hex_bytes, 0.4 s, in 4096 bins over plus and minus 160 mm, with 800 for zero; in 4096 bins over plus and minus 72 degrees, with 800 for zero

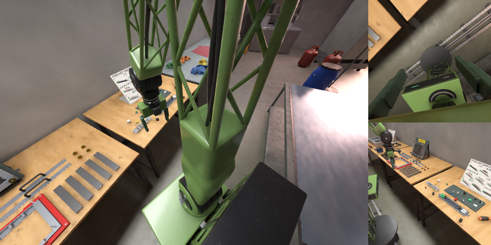R -135 455 411, 0 100 0, 80 0 60, 104. Base. Camera 792, 0 74 68, 100 0 0

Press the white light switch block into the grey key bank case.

8027FE9D0800800800000800800800
